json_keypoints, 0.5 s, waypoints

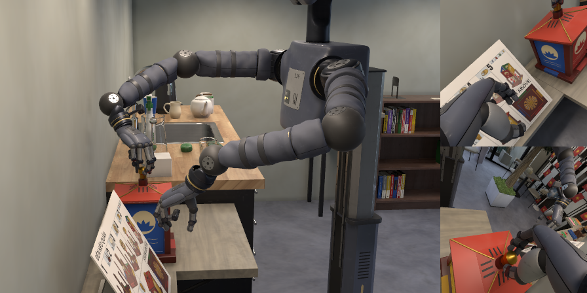R 573 -59 268, -4 6 -100, -58 81 7, 24, tips 15 27 125, 24 66 125, 6 65 126, -10 40 66, -21 39 59. L 522 252 203, -7 -12 -99, -87 50 0, 44, tips 15 -17 124, 23 -76 126, 6 -77 126, -10 -40 66, -22 -39 59. Base. Camera 771 1583 735, -25 -94 -23, -97 26 1
{"right": {"points": [577.4, -66.8, 387.9, 585.5, -77.1, 266.6, 559.8, -41.3, 269.9], "thumb": [15.0, 26.6, 124.8], "index": [23.7, 66.3, 125.3], "middle": [5.8, 65.4, 125.6], "ring": [-9.9, 40.0, 66.1], "little": [-21.5, 38.7, 59.2]}, "left": {"points": [529.7, 265.9, 321.5, 494.1, 267.4, 202.6, 549.5, 235.6, 202.7], "thumb": [15.2, -17.3, 124.5], "index": [23.4, -75.7, 125.7], "middle": [6.3, -76.6, 125.7], "ring": [-10.0, -40.4, 65.7], "little": [-21.7, -38.8, 59.5]}, "base": [0.0, 0.0, 0.000]}

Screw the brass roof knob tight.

{"right": {"points": [576.9, -67.3, 388.8, 580.4, -70.6, 268.2, 563.6, -51.2, 269.9], "thumb": [16.9, 47.4, 118.2], "index": [22.7, 56.1, 122.9], "middle": [5.8, 54.6, 121.2], "ring": [-9.9, 40.1, 62.1], "little": [-20.5, 39.3, 56.1]}, "left": {"points": [529.0, 264.8, 322.1, 493.0, 266.3, 203.2, 549.0, 234.2, 203.3], "thumb": [15.3, -16.9, 124.5], "index": [23.4, -75.7, 125.8], "middle": [6.3, -76.4, 125.7], "ring": [-10.1, -41.0, 64.8], "little": [-21.4, -38.8, 59.5]}, "base": [0.3, 0.0, -0.001]}
